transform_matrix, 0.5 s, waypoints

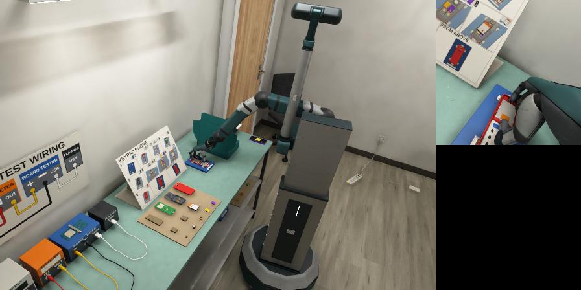R -40 673 18, -23 4 -97, 20 98 -1, 28, tips 14 17 107, 17 75 108, 6 44 67. Base. Camera -1476 168 1150, 81 21 -55, 31 -95 9
matrix: -0.952 0.197 -0.233 -0.040 0.195 0.980 0.035 0.673 0.235 -0.012 -0.972 0.018; gripper: 0.028; thumb: 0.014 0.017 0.107; index: 0.017 0.075 0.108; middle: 0.006 0.044 0.067
base: 0.000 0.000 0.000

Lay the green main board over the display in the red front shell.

matrix: -0.949 0.210 -0.235 -0.029 0.208 0.977 0.035 0.671 0.237 -0.016 -0.971 0.047; thumb: 0.016 0.018 0.107; index: 0.017 0.076 0.108; middle: 0.006 0.044 0.074
